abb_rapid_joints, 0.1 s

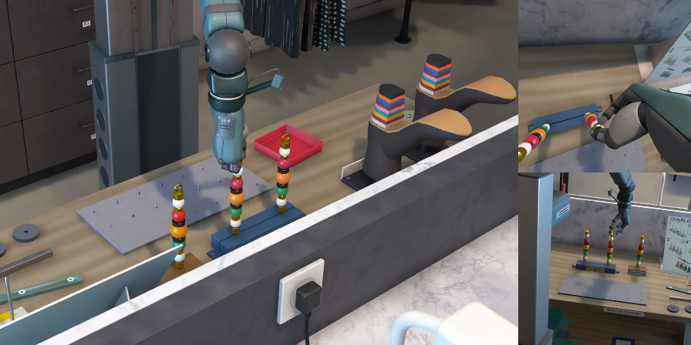R joints 16 81 48 51 28, 660 -146 199, -43 42 -80, 57 -56 -60, 2, tips 19 34 123, 16 57 124, 7 45 62. Torso joints 936. Base. Camera 1837 -829 1048, -72 44 -54, 51 86 4
MoveAbsJ [16.4,80.8,48.4,50.6,27.7], vmax, fine, tool0;
g_MoveTo 1.8;
Set_thumb [19.2,34.0,123.3];
Set_index [16.2,56.6,124.0];
Set_middle [6.9,45.1,62.4];
Set_torso [936.4];
Set_base [0.0,0.0,0.0];

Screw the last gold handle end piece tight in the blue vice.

MoveAbsJ [17.5,76.6,57.6,45.9,55.7], vmax, fine, tool0;
g_MoveTo 0.0;
Set_thumb [16.2,45.5,119.8];
Set_index [18.2,45.5,120.0];
Set_middle [6.8,45.1,62.4];
Set_base [-0.1,0.0,0.0];
